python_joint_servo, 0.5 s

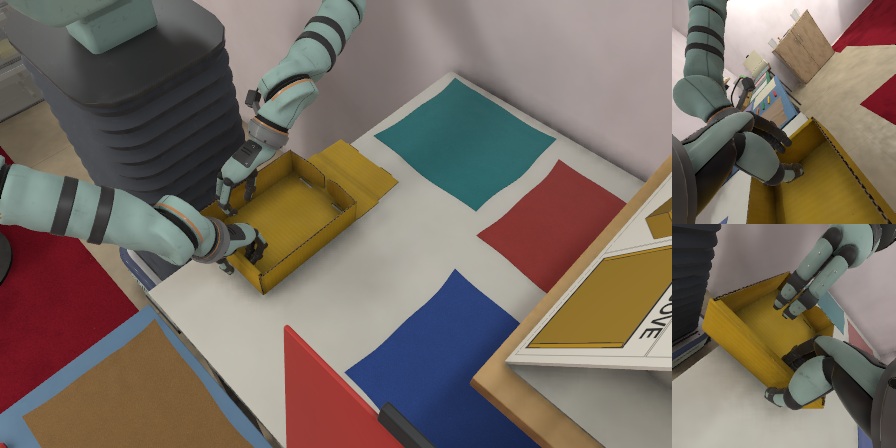R joints 71 45 -94 79 -75 43 110, 476 -127 36, -1 -9 -100, 4 99 -9, 25, tips 13 21 104, 18 59 106, 3 58 105. L joints 55 29 -67 92 87 -47 -11, 413 -67 87, 2 -18 -98, -9 98 -18, 26, tips 13 -20 105, 18 -59 105, 3 -59 106. Torso joints 313. Base. Camera 915 -334 780, -42 41 -81, 71 71 -1
right.servo_j([1.238, 0.792, -1.643, 1.382, -1.312, 0.746, 1.920])
right.gripper.move(0.025)
right.move_thumb(0.013, 0.021, 0.104)
right.move_index(0.018, 0.059, 0.106)
right.move_middle(0.003, 0.058, 0.105)
left.servo_j([0.966, 0.508, -1.177, 1.606, 1.527, -0.821, -0.192])
left.gripper.move(0.026)
left.move_thumb(0.013, -0.020, 0.105)
left.move_index(0.018, -0.059, 0.105)
left.move_middle(0.003, -0.059, 0.106)
torso.move(0.313)
base.move(0.000, 0.000, 0.000)

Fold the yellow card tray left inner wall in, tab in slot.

right.servo_j([1.248, 0.866, -1.598, 1.474, -1.278, 0.719, 1.971])
right.gripper.move(0.026)
right.move_thumb(0.013, 0.020, 0.104)
right.move_index(0.018, 0.059, 0.105)
left.servo_j([0.819, 0.702, -1.104, 1.790, 1.410, -0.703, -0.126])
left.gripper.move(0.042)
left.move_thumb(0.013, -0.012, 0.105)
left.move_index(0.018, -0.067, 0.105)
left.move_middle(0.003, -0.067, 0.106)
